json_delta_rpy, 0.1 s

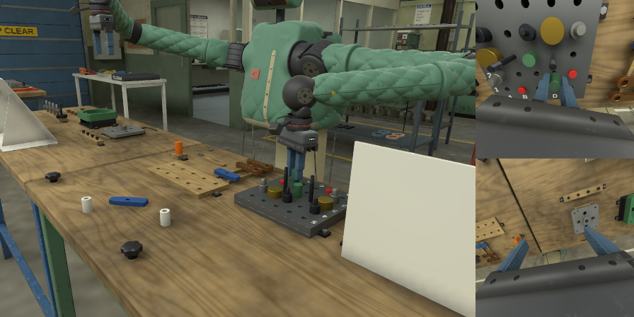R 737 -229 363, 0 0 -100, 0 -100 0, 110. L 547 542 67, 0 0 -100, -21 -98 0, 21. Base. Camera 1212 1095 382, -61 -73 -31, -77 64 1

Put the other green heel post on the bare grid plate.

{"left": {"position": {"x": 0.0, "y": -0.2, "z": -2.6}, "grip": 0.00}}
